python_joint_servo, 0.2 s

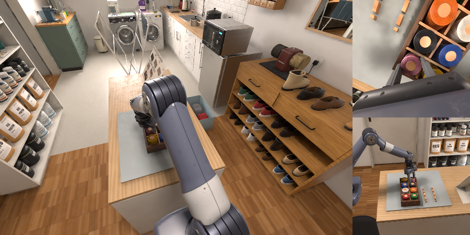R joints -14 54 69 -11 53 66, 612 107 87, 12 -13 -98, -71 -71 0, 50. Torso joints 580. Base. Camera 20 130 749, 68 -21 -70, -29 -96 0
arm.servo_j([-0.253, 0.935, 1.210, -0.198, 0.916, 1.153])
arm.gripper.move(0.050)
torso.move(0.580)
base.move(0.000, 0.000, 0.000)

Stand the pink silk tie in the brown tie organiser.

arm.servo_j([-0.253, 0.936, 1.210, -0.199, 0.917, 1.153])
arm.gripper.move(0.066)
